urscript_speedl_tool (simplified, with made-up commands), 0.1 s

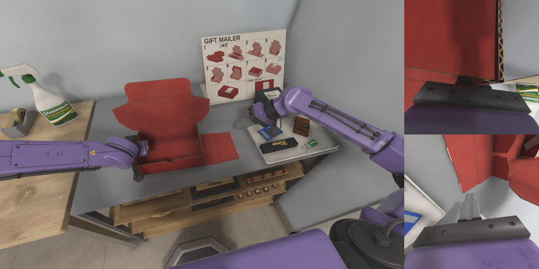R 148 474 427, -65 75 15, -76 -63 -14, 0. L -237 518 356, -11 77 63, -99 0 -17, 13. Base. Head -12 51. Camera 549, 0 78 63, 100 0 0

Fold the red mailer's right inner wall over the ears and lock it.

right: speedl(in_tool([-0.005, -0.004, 0.000, -0.04, 0.00, 0.05]), a=5)
right: rq_move(255)
left: speedl(in_tool([0.000, 0.000, 0.000, 0.00, 0.00, 0.00]), a=5)
left: rq_move(244)
set_base([0.000, 0.000, 0.00])
set_head([0.00, 0.00])
